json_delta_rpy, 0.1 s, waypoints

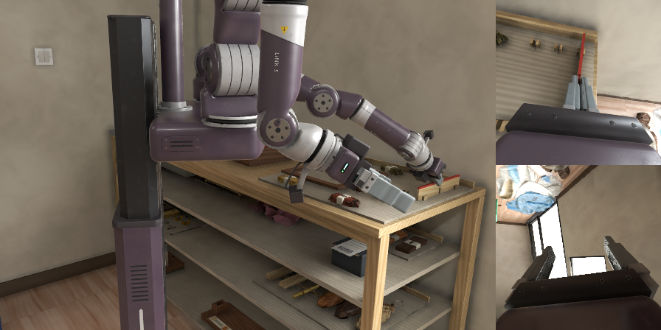R 295 -431 1055, 86 -12 -50, 13 99 -2, 94. L 744 124 896, 70 39 -60, 48 -88 -1, 5. Base. Camera -55 -1078 1277, 16 96 -25, 99 -16 1

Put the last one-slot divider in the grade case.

{"right": {"position": {"x": -0.2, "y": 0.4, "z": 0.3}, "rotation": {"roll": -0.1, "pitch": -0.1, "yaw": 0.0}}, "left": {"position": {"x": 0.0, "y": 0.0, "z": 60.0}, "rotation": {"roll": -0.1, "pitch": 0.1, "yaw": -0.3}, "grip": 0.00}}
